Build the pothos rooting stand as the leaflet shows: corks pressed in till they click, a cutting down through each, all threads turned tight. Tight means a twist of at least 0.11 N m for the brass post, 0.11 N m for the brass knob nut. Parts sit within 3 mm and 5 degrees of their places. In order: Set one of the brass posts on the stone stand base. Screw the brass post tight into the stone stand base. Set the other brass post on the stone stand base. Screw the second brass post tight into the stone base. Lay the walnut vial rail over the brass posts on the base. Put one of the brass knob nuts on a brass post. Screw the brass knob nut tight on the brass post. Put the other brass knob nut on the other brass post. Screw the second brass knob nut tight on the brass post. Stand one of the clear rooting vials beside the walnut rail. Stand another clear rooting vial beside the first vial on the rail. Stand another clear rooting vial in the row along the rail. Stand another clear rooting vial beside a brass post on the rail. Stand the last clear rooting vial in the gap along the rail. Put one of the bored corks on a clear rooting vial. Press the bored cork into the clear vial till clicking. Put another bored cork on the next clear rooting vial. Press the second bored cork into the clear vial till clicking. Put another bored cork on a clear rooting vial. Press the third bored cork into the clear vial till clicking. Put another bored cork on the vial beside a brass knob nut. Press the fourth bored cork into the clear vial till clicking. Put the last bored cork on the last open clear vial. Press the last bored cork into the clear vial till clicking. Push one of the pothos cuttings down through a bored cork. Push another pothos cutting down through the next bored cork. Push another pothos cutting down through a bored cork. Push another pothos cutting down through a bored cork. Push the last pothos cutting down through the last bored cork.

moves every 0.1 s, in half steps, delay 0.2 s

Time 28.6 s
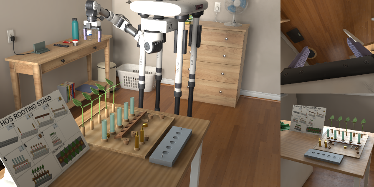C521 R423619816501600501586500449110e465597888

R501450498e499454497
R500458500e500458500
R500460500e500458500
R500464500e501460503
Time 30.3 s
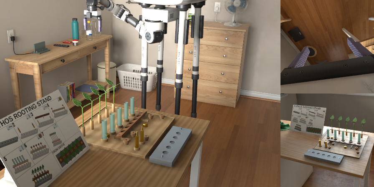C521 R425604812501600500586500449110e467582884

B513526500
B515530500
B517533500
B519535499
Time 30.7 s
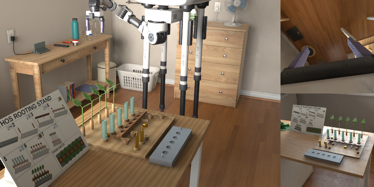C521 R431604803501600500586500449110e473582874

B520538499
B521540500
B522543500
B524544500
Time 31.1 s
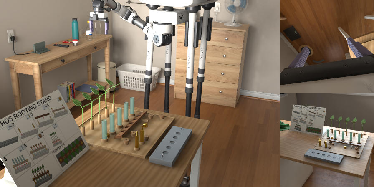C521 R440604788501600500586500449110e482582860

B524546500
B525546500
B525547499
B525548499
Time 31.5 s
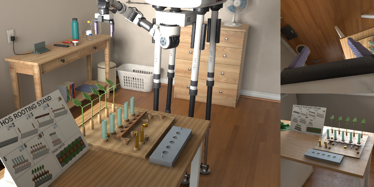C521 R451604770501600501586500449110e493582842

B525548500
B525548500
B525547500
B524546500
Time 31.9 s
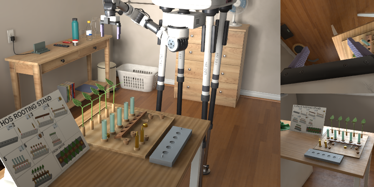C521 R462604752500600501586500449110e504581823

B523544500
B522542500
B522540499
B521538500
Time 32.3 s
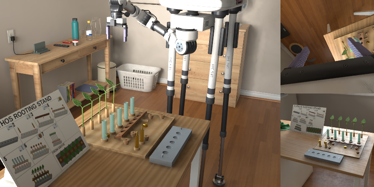C521 R473604734500600501586500449110e515581806

B519536500
B517533500
B515530499
B514527500
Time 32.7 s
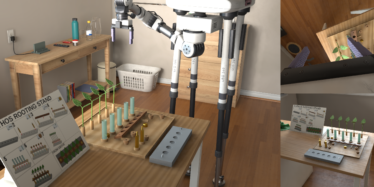C521 R481604720500600501586500448110e523581791

B512523500
B511520500
B508516500
B506512500
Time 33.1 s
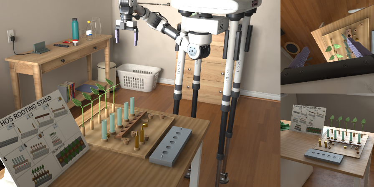C521 R487604710500600501586500448110e529581782

B504507500
hold
hold
hold
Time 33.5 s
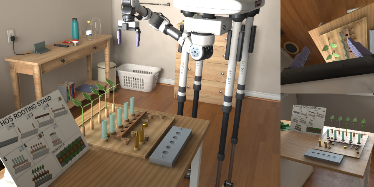C521 R489604707501600501586500448110e531581778

hold
hold
hold
hold
R502494488e506478494
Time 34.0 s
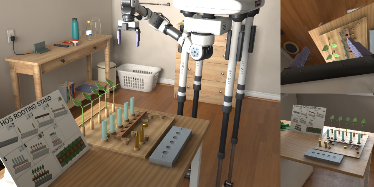C521 R489604707501600501586500448110e531581778

R507490470500496500500e506460485
R514504437500484500500e486470467
R519526406500470500500e460494449
R522548384500450500500e442516435
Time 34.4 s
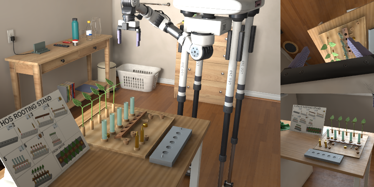C521 R490603701501600501588500452110e531576775

R524558376500436500500e434526424
R526564376498428499500e435534419
R525566377497426501500e438538412
R524568379497424501500e444542406
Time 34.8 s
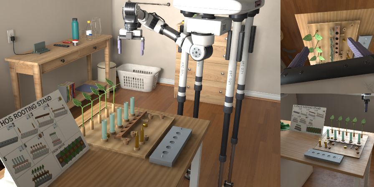C521 R495614677501600501600499491110e518581760

R524570379499424502460e449542400
R524570379499426502460e457542395
R524570379500426500460e465542392
R524572379498426499500e473544390
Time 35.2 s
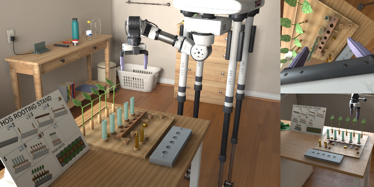C521 R500628652500600501590499543110e507589740

R524572379497426501500e482540390
R523572381497426501460e490542392
R523572383499426502460e499538388
R521574382499426502460e507538390
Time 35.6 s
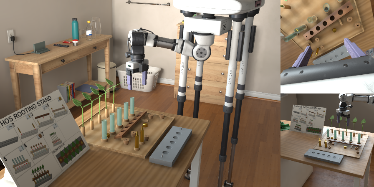C521 R505643628501600501556499583079e503597717

R520576383497428501500
R519576390497440501500
R519574401499454502500
R514558428499474502500
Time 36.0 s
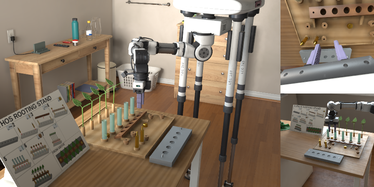C521 R510658604501600501510499599039e505606695

R506542455497490501500
R499520481
hold
R498500499499500502500
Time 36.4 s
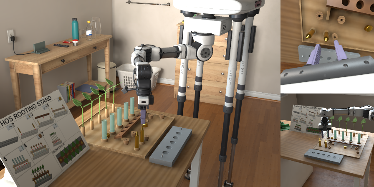C521 R512667593500600500498500600039e508611684

hold
R499502502
R497512501e499502502
R496528500e500506500
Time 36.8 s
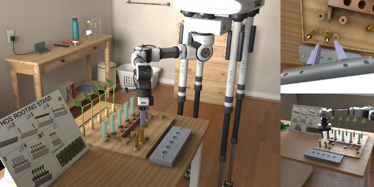C521 R512667593500600500498500600039e508611684

R496550500
R497564501
R499560502
R500544500
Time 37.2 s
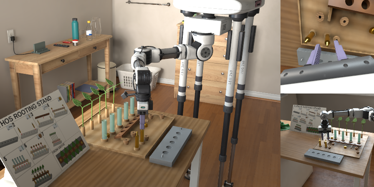C521 R511676593500600500498500600039e508615685

R500520500
R500508500
hold
R500500500500500500461
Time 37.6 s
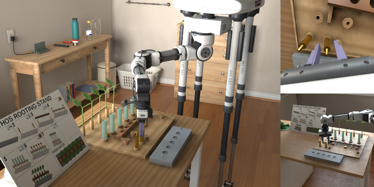C521 R511682594500600500498500600039e509618685

hold
hold
hold
hold
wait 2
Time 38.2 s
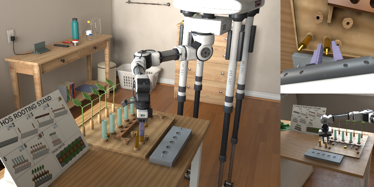C521 R511682594500600500498500600016e509618685

hold
R500484500
R502468496500498500500
R510454481500486500500e507472479
R525454461500468500500e516472461
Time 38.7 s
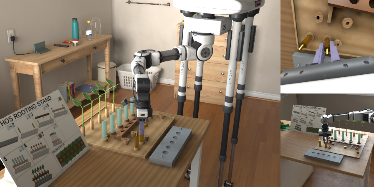C521 R511679593500600500497500600016e509617684

R542458434500438500500e532472433
R554464413500414500500e549480413
R561470399499400502500e563482400
R563472396499396502500e576488398
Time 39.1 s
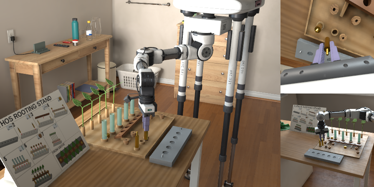C521 R519671581500600501459500591016e515612672

R559482403499402502500e582494403
R553492415500416500500
R537506440499446502500
R523516462497474501500
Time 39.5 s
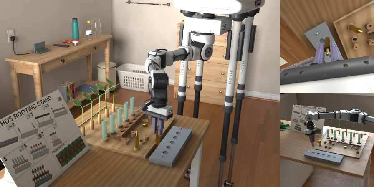C521 R530667562500600501411500546016e531610652

R507514483497492501500
hold
R500500500500500500500
hold
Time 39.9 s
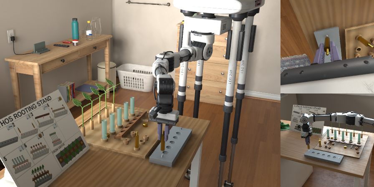C521 R533669557500600500406500535016e536611648

hold
R501508498
R501518498
R501528498
R499528497
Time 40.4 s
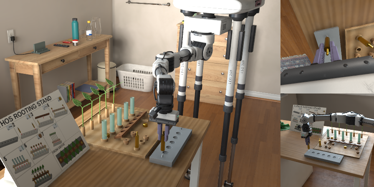C521 R534671557500600500406500535016e536612647

R498526499
R500520500
R500512500
hold
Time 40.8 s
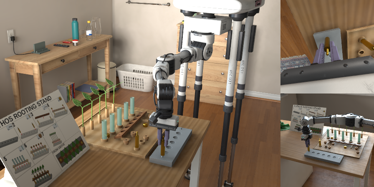C521 R533676556500600500406500535016e537615647

hold
R500502500500532500500e498494504
R500502500500566500500
R500502500500596500500
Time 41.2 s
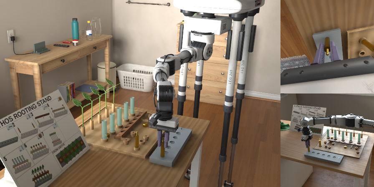C521 R533677556500600500409500542016e537615647

R500502500498610499500e496502503
R501502498499618497500
R501502498499618497500
R503502499498618499500e496502503
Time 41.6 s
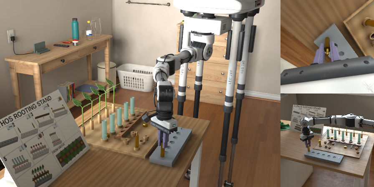C521 R533677557499600500451499587016e537615647

R501502498498618499500
R502502496498618499500e500498500
R502502496498620499500
R502502496496620498500
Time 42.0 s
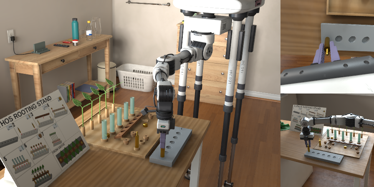C521 R533677557499600501531499595016e537615647

R502502496496618498500e495502502
R501502494496618498500
R501502494498618499500e502496501
R501502494498618499500
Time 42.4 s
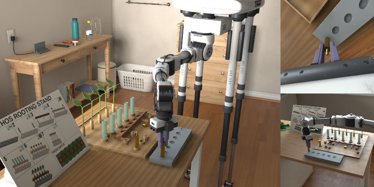C521 R533677557500600501595500531016e537615647

R499502493497618501500
R498502495497620501500
R498502495497620501500e498500504
R498502495497620501500
